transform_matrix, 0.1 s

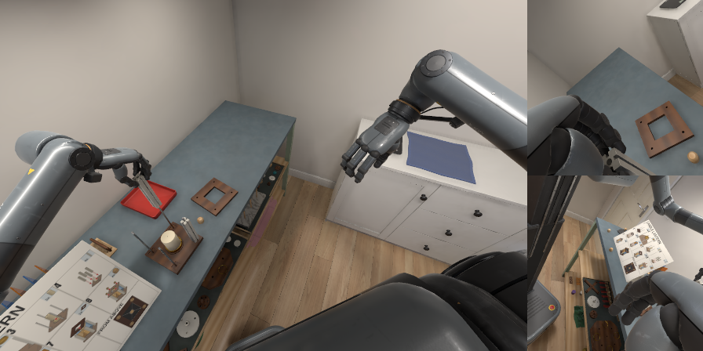R 370 -401 405, -1 0 -100, -17 99 0, 64, tips 17 6 124, 27 87 125, 6 87 125, -16 87 121. L 620 175 325, 0 1 -100, -69 72 1, 17, tips 17 -31 123, 25 -64 124, 6 -65 124, -14 -60 121. Base. Camera 123 -27 803, 61 -23 -76, -35 -94 0
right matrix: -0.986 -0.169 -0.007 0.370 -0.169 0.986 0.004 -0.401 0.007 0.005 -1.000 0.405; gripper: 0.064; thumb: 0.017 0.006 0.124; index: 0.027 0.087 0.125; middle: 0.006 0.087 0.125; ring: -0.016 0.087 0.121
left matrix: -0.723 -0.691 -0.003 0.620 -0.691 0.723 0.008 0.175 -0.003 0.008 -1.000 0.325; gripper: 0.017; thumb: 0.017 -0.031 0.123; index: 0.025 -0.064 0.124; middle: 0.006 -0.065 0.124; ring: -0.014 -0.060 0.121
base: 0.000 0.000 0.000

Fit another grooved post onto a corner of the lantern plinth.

right index: 0.027 0.086 0.125; middle: 0.006 0.086 0.125; ring: -0.016 0.086 0.121
left matrix: -0.723 -0.691 -0.003 0.620 -0.691 0.723 0.008 0.174 -0.004 0.008 -1.000 0.319; gripper: 0.002; thumb: 0.019 -0.046 0.119; index: 0.024 -0.055 0.121; middle: 0.006 -0.059 0.122
